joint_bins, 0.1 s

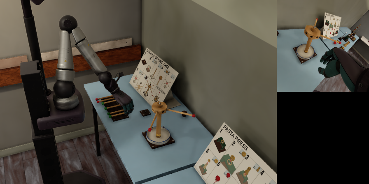R joints -63 29 -73 141 -44 -3 102, 399 -78 993, 15 8 -99, 58 -81 2, 18, tips 15 30 124, 21 63 125, 4 63 126, -12 64 121, -28 66 109. Torso joints 741. Base. Camera 14 -1545 2115, 24 80 -55, 96 -30 0

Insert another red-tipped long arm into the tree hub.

115 136 138 127 143 138 140 48 128 128 128 128 128 128 128 128 128 128 128 128 128 128 128 128 128 128 128
